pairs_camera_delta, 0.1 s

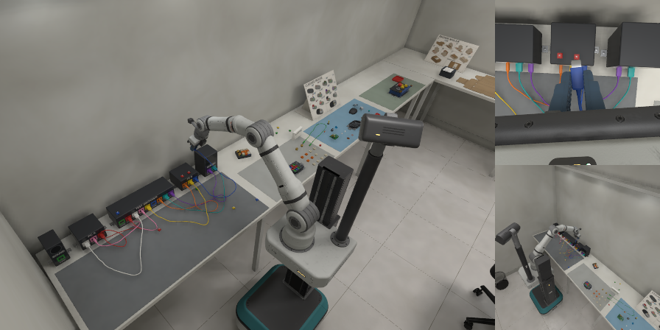R -297 -96 1762, -38 49 78, 60 -51 62, 15. Base. Camera 1419, 6 -75 -66

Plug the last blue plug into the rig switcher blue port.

position x=-39 y=+35 z=-24 rotation rx=-0.1 ry=+1.9 rz=+1.7 grip=-15 | base forward=+0 left=+0 turn_left=+0.0
